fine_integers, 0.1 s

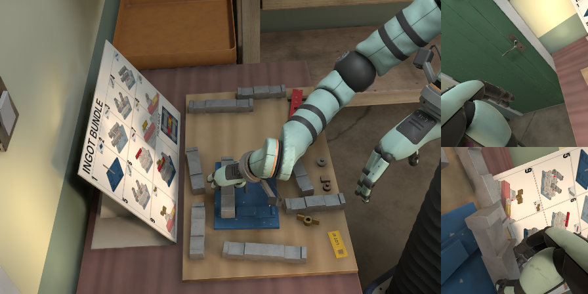R 531 -386 58, -20 -38 -90, 84 -55 4, 25, tips 13 21 104, 18 58 105, 4 59 105. L 469 -36 402, 0 0 -100, -100 0 0, 81, tips 13 10 103, 18 -89 104, 3 -90 105. Base. Camera 885 228 962, -33 -59 -74, -84 54 -5
53079,-38643,5789,25108,13465,-5325,2466,1268,2118,10422,1787,5811,10510,423,5878,10500,46926,-3561,40235,22212,-22211,-51,8060,1270,1030,10332,1783,-8902,10427,341,-8950,10525,0,0,0

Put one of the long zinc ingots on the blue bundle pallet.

53034,-38382,5807,24825,13513,-5910,970,1328,4490,9544,1685,4222,10012,439,4973,10202,46851,-3541,40273,22205,-22207,-51,8060,1270,1030,10332,1783,-8902,10427,341,-8951,10525,-15,2,3
